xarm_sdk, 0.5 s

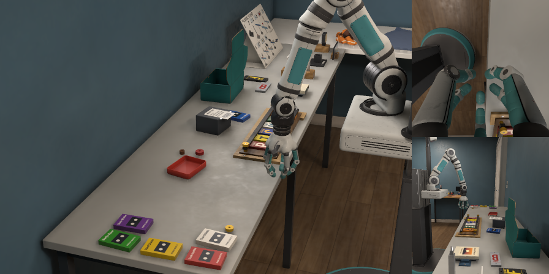R 368 149 74, 0 -1 -100, 59 -81 1, 38, tips 0 -27 147, 26 -8 146, 16 22 146, -16 22 146, -26 -8 147. Base. Camera -37 2014 1078, 31 -85 -42, -94 -34 -1
arm.set_servo_cartesian([367.8, 149.3, 74.5, 179.6, 0.1, 36.0])
arm.set_gripper_position(203)
arm.move_thumb(0.0, -26.9, 146.5)
arm.move_index(25.5, -8.2, 146.3)
arm.move_middle(15.9, 21.7, 146.4)
arm.move_ring(-15.6, 21.9, 146.4)
arm.move_little(-25.9, -7.7, 146.9)
base.move(0.0, 0.0, 0.0)

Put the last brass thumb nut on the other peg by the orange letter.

arm.set_servo_cartesian([366.7, 249.9, 74.9, 179.7, 0.0, 77.0])
arm.set_gripper_position(204)
arm.move_thumb(0.0, -26.3, 146.7)
arm.move_index(25.7, -8.5, 146.2)
arm.move_middle(16.6, 21.5, 147.1)
arm.move_ring(-15.5, 22.1, 146.4)
arm.move_little(-25.4, -7.3, 147.1)
